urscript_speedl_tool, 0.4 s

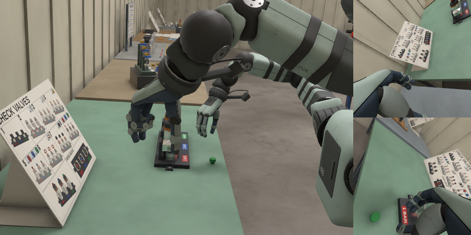R 129 441 1305, 0 100 0, -70 0 -71, 31, tips 12 18 104, 20 61 105, 5 61 105, -8 34 55. L -20 232 630, 1 100 -1, 75 -1 -66, 66, tips 13 0 105, 20 -79 106, 5 -78 106, -8 -34 55. Base. Camera 547, 2 29 96, 100 -5 0

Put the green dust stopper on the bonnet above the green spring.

speedl(in_tool([0.055, -0.007, 0.113, 0.02, -0.01, -0.21]), a=5) # right
rq_move(158) # right
set_thumb([0.000, 0.000, 0.000]) # right
set_index([0.000, 0.000, 0.000]) # right
set_middle([0.000, 0.000, 0.000]) # right
set_ring([0.000, 0.000, 0.000]) # right
speedl(in_tool([0.000, 0.000, 0.000, 0.00, 0.00, 0.00]), a=5) # left
rq_move(46) # left
set_thumb([0.000, 0.000, 0.000]) # left
set_index([0.000, 0.000, 0.000]) # left
set_middle([0.000, 0.000, 0.000]) # left
set_ring([0.000, 0.000, 0.000]) # left
set_base([0.000, 0.000, 0.000])
